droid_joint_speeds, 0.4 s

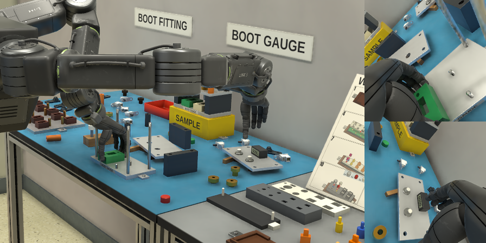R joints 97 49 -103 75 112 -48 -25, 632 -251 124, 0 1 -100, 72 69 1, 81, tips 13 -10 103, 18 89 104, 3 90 105, -11 90 102, -24 88 86. L joints 110 -1 -127 127 54 -75 142, 371 -23 29, 0 0 -100, -100 -6 0, 54, tips 13 -4 104, 17 -71 105, 3 -71 106, -10 -71 102, -23 -66 92. Torso joints 653. Base. Camera -338 -1383 549, 54 80 -27, 83 -55 4

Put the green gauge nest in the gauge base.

[0.00, 0.00, 0.00, 0.00, 0.00, 0.00, 0.00, 0.00, 0.000, 0.000, 0.000, 0.000, 0.000, 0.000, 0.000, 0.000, 0.000, 0.000, 0.000, 0.000, 0.000, 0.000, 0.000, 0.00, 0.00, 0.00, 0.00, 0.00, 0.00, 0.00, 0.17, 0.000, 0.016, 0.000, 0.000, -0.019, 0.000, 0.000, -0.018, 0.000, 0.000, -0.018, 0.000, 0.000, -0.025, -0.002, 0.000, 0.000, 0.000, 0.000]
